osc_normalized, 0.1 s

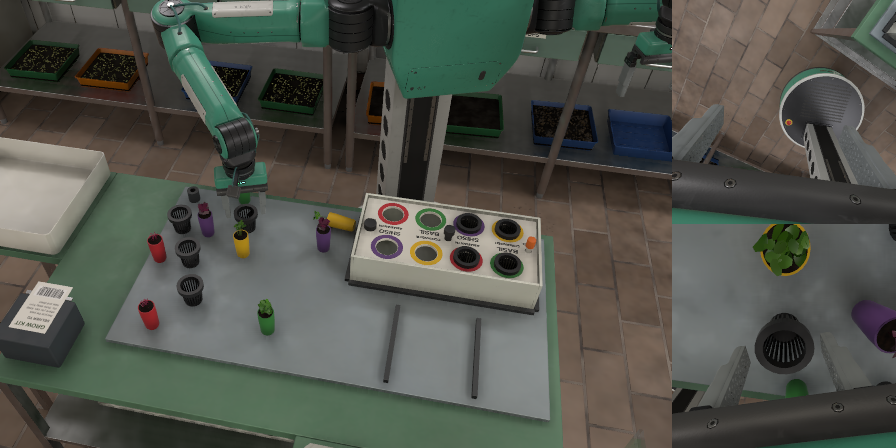R 360 -538 72, 0 0 -100, 0 -100 0, 68. L 398 330 338, 0 0 -100, 0 -100 0, 110. Base. Camera 1403 -512 1110, -68 12 -73, 17 99 1

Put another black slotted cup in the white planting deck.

[-0.001, -0.002, -0.003, 0.000, 0.000, 0.000, -0.23, 0.000, 0.000, 0.000, 0.000, 0.000, 0.000, -1.00, 0.000, 0.000, 0.000]
